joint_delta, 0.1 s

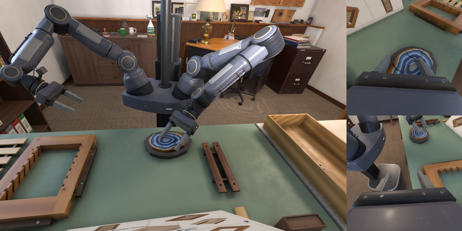R joints 60 36 35 87 8 86 54, 395 -317 919, -13 82 -55, 99 16 1, 72. L joints 40 44 41 132 0 -25 117, 472 104 845, 65 -49 -58, -60 -80 0, 75. Torso joints 458. Base. Camera 930 161 1308, -81 -8 -59, -13 99 4

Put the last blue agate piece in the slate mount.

L495500496500503498498522 B500500500
